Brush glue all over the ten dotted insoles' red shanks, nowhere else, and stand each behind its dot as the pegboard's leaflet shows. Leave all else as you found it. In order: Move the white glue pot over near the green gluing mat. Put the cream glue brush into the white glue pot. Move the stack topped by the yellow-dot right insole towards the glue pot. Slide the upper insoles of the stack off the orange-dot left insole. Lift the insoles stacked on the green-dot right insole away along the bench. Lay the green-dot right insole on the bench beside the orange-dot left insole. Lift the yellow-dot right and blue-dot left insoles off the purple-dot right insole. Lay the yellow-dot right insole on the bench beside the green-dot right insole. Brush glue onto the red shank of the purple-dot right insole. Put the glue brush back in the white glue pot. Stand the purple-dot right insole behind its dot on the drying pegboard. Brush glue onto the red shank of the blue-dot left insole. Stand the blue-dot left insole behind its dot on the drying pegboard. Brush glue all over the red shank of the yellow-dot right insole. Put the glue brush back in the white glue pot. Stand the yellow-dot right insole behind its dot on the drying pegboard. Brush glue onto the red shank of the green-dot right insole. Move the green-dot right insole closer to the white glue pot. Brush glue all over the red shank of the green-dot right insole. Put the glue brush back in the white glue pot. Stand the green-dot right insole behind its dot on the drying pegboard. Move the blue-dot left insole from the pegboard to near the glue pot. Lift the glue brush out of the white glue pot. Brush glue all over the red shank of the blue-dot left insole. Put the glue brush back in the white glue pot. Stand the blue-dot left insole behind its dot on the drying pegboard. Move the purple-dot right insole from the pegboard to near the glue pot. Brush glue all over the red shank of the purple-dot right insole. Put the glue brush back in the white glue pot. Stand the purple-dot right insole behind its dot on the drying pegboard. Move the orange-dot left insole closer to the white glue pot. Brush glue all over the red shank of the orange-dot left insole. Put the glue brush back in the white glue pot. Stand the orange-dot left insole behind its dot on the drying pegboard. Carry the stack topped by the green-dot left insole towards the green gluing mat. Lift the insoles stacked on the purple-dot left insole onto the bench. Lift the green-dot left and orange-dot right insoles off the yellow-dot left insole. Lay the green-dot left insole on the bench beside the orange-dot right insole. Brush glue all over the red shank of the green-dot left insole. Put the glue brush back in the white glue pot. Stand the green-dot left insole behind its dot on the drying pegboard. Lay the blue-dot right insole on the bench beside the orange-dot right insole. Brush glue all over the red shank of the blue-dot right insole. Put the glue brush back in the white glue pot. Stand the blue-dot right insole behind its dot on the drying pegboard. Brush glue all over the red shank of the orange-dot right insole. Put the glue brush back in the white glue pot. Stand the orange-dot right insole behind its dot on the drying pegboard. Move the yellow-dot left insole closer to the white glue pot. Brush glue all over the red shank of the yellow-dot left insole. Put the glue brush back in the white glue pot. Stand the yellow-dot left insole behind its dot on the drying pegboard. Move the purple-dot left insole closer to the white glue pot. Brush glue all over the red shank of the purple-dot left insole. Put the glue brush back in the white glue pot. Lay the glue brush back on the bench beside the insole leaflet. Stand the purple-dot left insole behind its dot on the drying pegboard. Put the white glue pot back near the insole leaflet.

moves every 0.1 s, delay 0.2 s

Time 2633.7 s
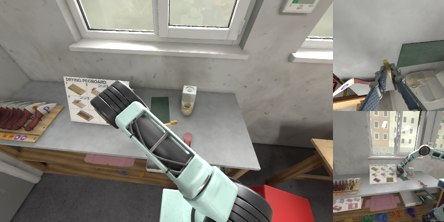C549 R484680369564574518472500596013e476565306 E506549

R500516500
R500515500
R500512500
hold
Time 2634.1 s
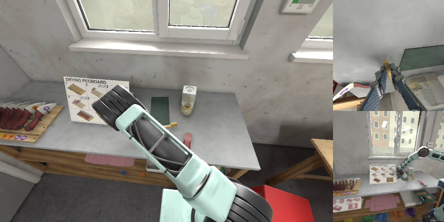C549 R484686369565574518473501596013e474570307 E506549

hold
R500500500
hold
hold
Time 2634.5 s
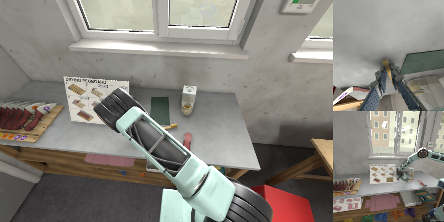C549 R484689369564574518473500596013e474572308 E506549

R500501500
R500503500
R500504500
R500504500
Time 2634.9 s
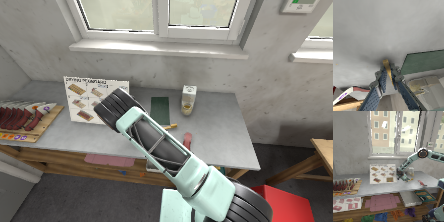C549 R484689369564574518473500596013e474572308 E506549

R500500500
hold
hold
hold
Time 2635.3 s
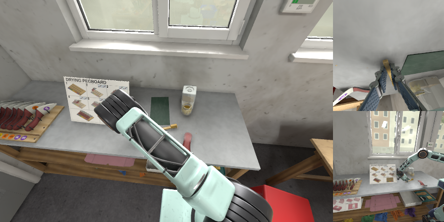C549 R484690369564574518473500596013e474573308 E506549

hold
hold
R499500500
R499499500500500500517
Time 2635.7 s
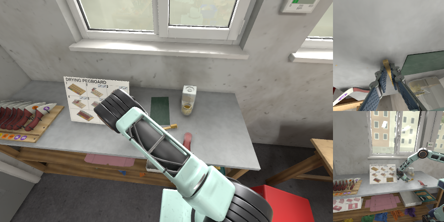C549 R484690369564574518473500596013e474573308 E506549

R500499500
hold
hold
R500499500
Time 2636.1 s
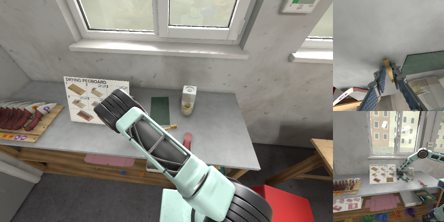C549 R484690369564574518473500596024e474573308 E506549

R500491500
R502481500500500501540
R513474500499500506500
R527473500497500511500
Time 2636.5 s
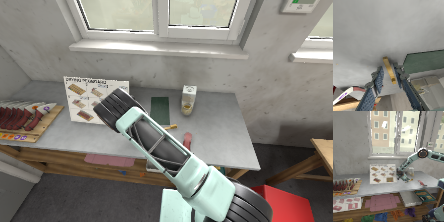C549 R484689369564574518472500596030e474571307 E506549

R545479500494500519500
R556487499492500525500
R563491499492500528500
R562493499492500527500e585462517
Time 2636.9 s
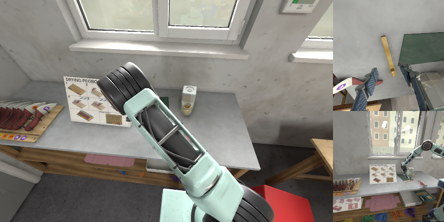C549 R495678369551585515472500596068e487551309 E506549

R557494499492500526500e581476513
R552495500493500524500e580487511
R553497500493500523500e580497510
R555498499493500524500e579507508
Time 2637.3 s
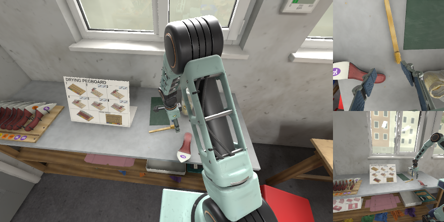C549 R518675369517598505472500596070e522533317 E506549

R556498499493500526500e575516507
R560499499492500528500
R562500499492500529500
R562502499492500528500
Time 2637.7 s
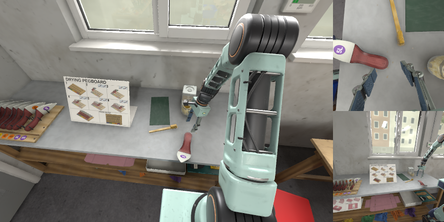C549 R545673369477597493472500596070e555534321 E506549

R556503499493500526500
R542504498495500519500
R526503498497500512500
R511502499498500506500
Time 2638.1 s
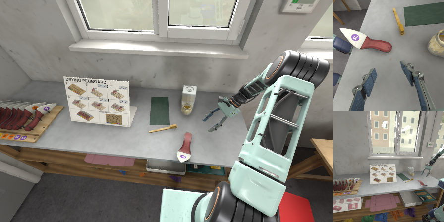C549 R567673370444581484472500596070e587556324 E506549

hold
hold
hold
B500501500
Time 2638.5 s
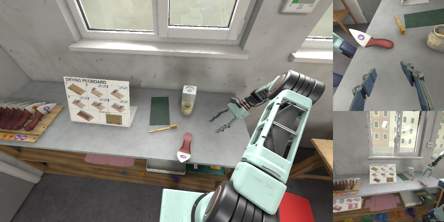C549 R577674369432570481472499596070e594567324 E506549

B500504500
B500508500
B500513500
B500517500
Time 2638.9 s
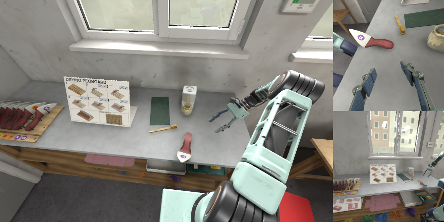C549 R577674369432571481472499596070e593567324 E506549

B500520500
B499523500
B499527500
B500529500
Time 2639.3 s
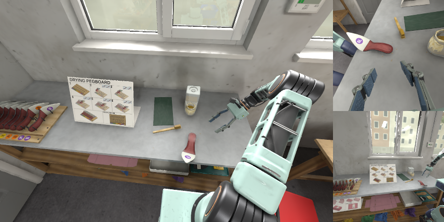C549 R577674370432571481472500596070e594567324 E506549

B500532500
B500534499
B499535499
B499537500
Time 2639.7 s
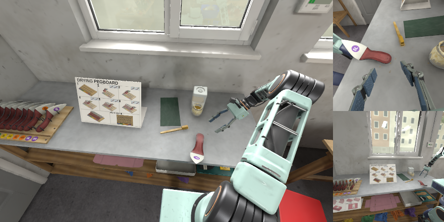C549 R577674369432571481472500596070e592567324 E506549

B499537500
B500537500
B500537500
B500537500
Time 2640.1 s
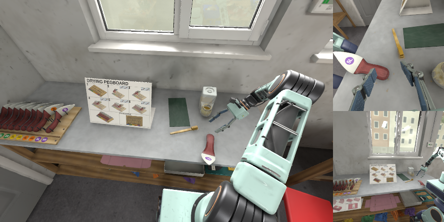C549 R577674370432571481472500596070e594567324 E506549

B499536500
B499534500
B500532500
B500529500
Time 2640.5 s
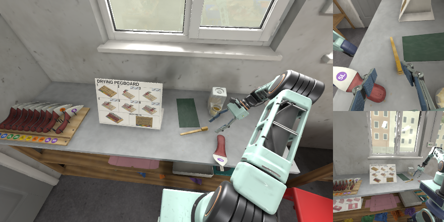C549 R578674369432571481472500596070e594567324 E506549

B500526499
B499523499
B499520500
B500517500
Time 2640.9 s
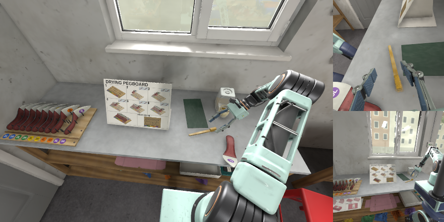C549 R577674369432571481472500596070e594567324 E506549

B500513500
R500500500 B500509500
B500504500
hold
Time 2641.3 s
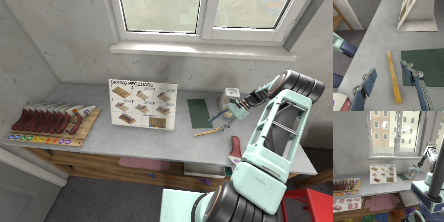C549 R577674369432571481472500596070e594567324 E506549

hold
hold
hold
R499507501500500500466
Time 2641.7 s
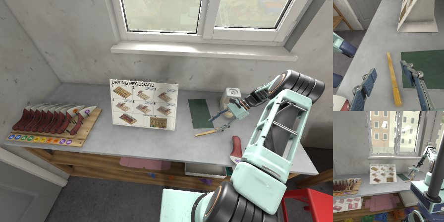C549 R577674369432571481472500596070e594567324 E506549

R497514501
R497518501
R498519501500501500500
R499520500
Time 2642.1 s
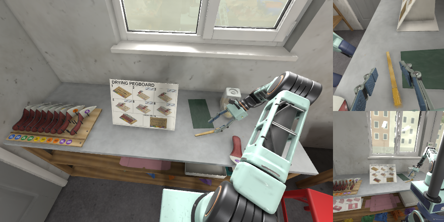C549 R577677370432571481472500596059e594569324 E506549

R500519500
R500517500
R500513501
R500507500
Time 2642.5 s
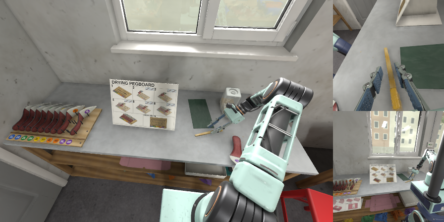C549 R576685370432570481473500596036e594575326 E506549

hold
hold
R500500500
hold
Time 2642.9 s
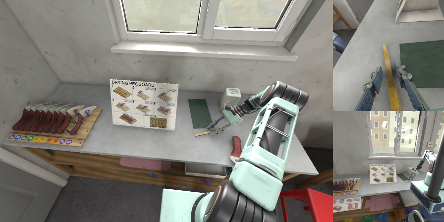C549 R576689370432571481473500596036e595578327 E506549

hold
R500501500
R500503500
R500505500
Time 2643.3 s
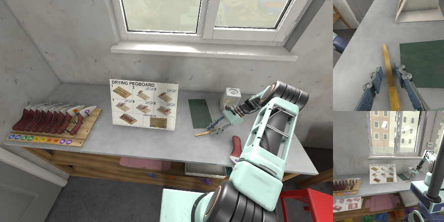C549 R576689370432571481473500596036e595578327 E506549

R500505500
R500500500
hold
hold
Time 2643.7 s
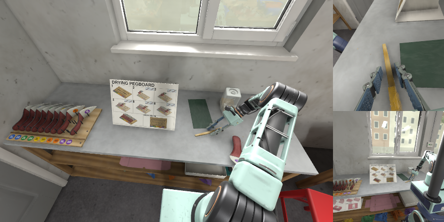C549 R576689370432570481473500596036e595579327 E506549

hold
hold
hold
hold
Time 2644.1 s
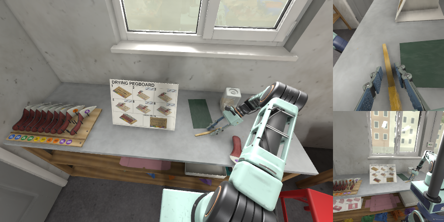C549 R576689370432571481473500596036e595579327 E506549

R500500500500500500472
hold
hold
hold
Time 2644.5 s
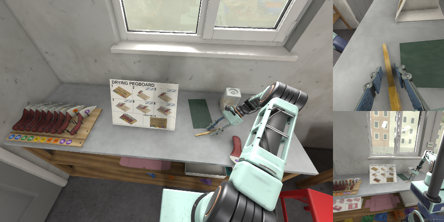C549 R576689370432571481473500596033e595579327 E506549

hold
hold
hold
hold
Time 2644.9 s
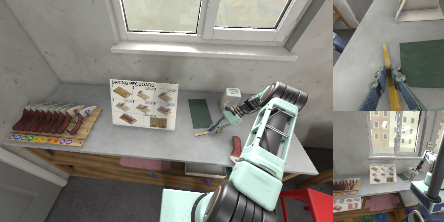C549 R576689370432571481473500596015e595579327 E506549

R500492500
R499483502
R495476509
R490473518501500500500
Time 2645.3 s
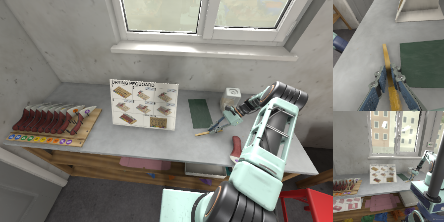C549 R576688370432571481473500596015e594578326 E506549

R482472531502501500500
R474473541503502501500
R468476546504503502500
R466478546504503501500
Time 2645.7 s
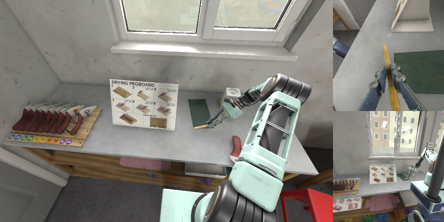C549 R573678376432571482474499596015e591572327 E506549

R464481545504503501500
R462483545505503501500
R460487544505504502500
R459490542505504502500
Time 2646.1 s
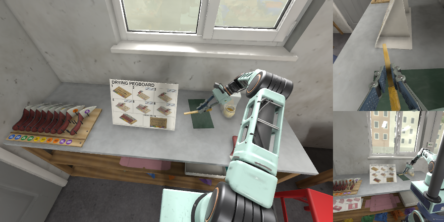C549 R556667398430571489477493597015e582573333 E506549

R456494541506504502500
R454499539506504501500
R451504537506504501500
R450510534507505501500
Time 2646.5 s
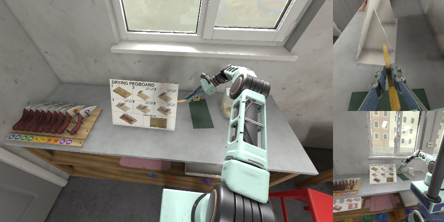C549 R538662416428570497482486597015e572579338 E506549

R449516529507505501500
R449521525506504502500
R452527518506504501500
R457530512506504501500
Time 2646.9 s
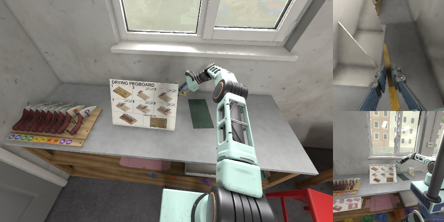C549 R515666430427568507488477597015e560588342 E506549

R471524506504503501500
R483517501502502500500
R493509499
R498503499501501500500
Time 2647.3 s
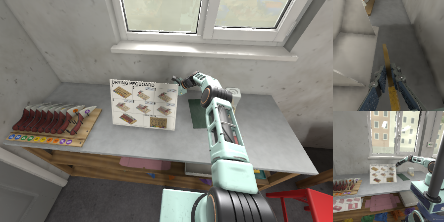C549 R497677435427566515493471595015e552595344 E506549

hold
hold
hold
hold
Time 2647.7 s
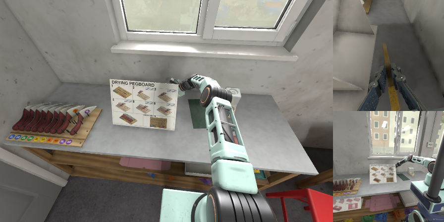C549 R495679435427566517494469595015e551594344 E506549

hold
R501500500
hold
hold
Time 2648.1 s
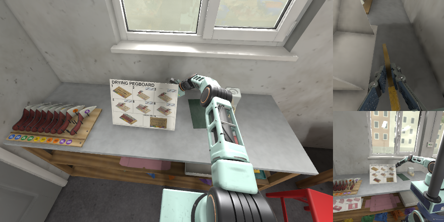C549 R495679435427566517494469595015e551594344 E506549

hold
R500505500
R500511500
R500515500
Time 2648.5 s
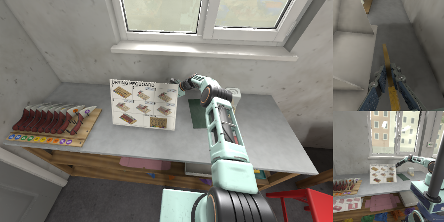C549 R496679435427566517494469595015e552594344 E506549

R500516500
R500515500
R500512501
R500507500
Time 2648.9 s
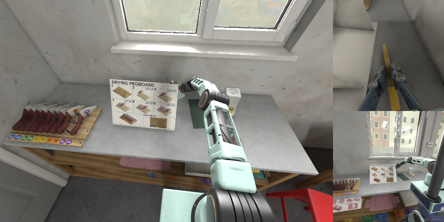C549 R496685435427566516494470595015e551601344 E506549

R500502500
hold
hold
hold
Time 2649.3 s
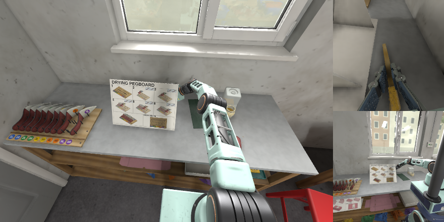C549 R496688435427566517494469595015e550604343 E506549

R500502500
R500503500
R500504500
R500504500
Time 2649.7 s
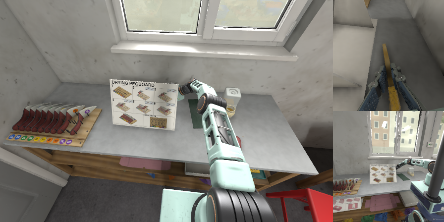C549 R496688435427566517494469595015e550605343 E506549

R500500500
hold
hold
hold
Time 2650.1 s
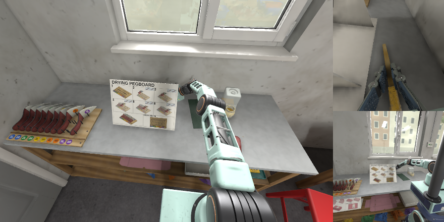C549 R496689435427566517494469595015e549606343 E506549

hold
hold
hold
R500499500500500500515
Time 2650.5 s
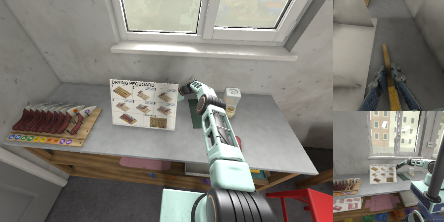C549 R496689435427566517494469595015e549606343 E506549

hold
hold
hold
R500500499
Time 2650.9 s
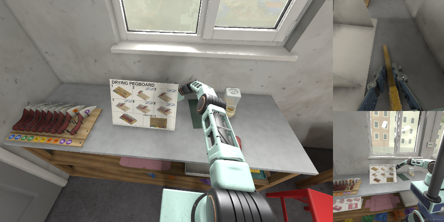C549 R496688435427566517494469595026e550605343 E506549

R500492499
R502483500
R513473499
R526469496501500499497
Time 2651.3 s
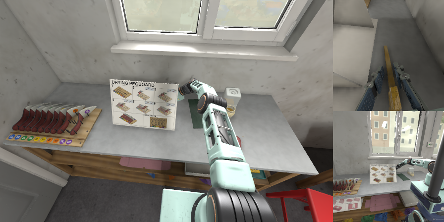C549 R496688434427566516494470595030e550603344 E506549

R543473493501500498500
R554482490501500498500
R559487487
R559489484501500499500
